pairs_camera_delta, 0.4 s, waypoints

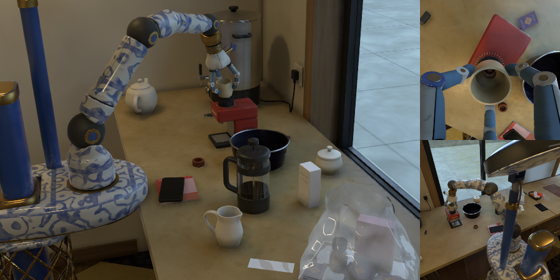R 52 -198 2083, 24 80 55, 29 49 -82, 53, tips 0 -34 146, 30 17 146, -30 17 146. Base. Camera 877, -4 -92 -40

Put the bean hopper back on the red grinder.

position x=+3 y=+1 z=+3 rotation rx=-2.6 ry=-0.9 rz=+2.2 grip=-15 thumb thumb_x=+0 thumb_y=+9 thumb_z=-3 index index_x=-10 index_y=-6 index_z=-3 middle middle_x=+10 middle_y=-7 middle_z=-3 | base forward=+0 left=+0 turn_left=+0.0
